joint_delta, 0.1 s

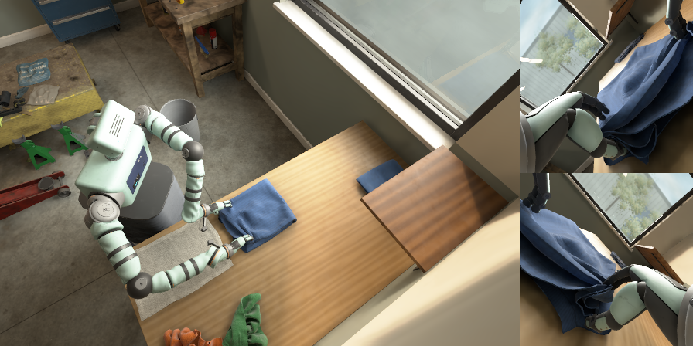R joints 66 61 -73 89 79 -12 7, 618 -170 33, 29 26 -92, 68 62 39, 55, tips 13 6 105, 18 74 105, 4 73 105. L joints 115 -1 -119 82 -144 115 -66, 490 -24 33, 29 26 -92, -68 -62 -38, 54, tips 13 -5 105, 18 -73 105, 4 -70 105. Torso joints 205. Base. Camera 715 -500 1342, -6 48 -88, 98 17 3

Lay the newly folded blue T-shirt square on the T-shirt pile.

R493504507506486501507501t500499500i500500500m500501499 L494496505496482520488503t500500499i500499500m500496500
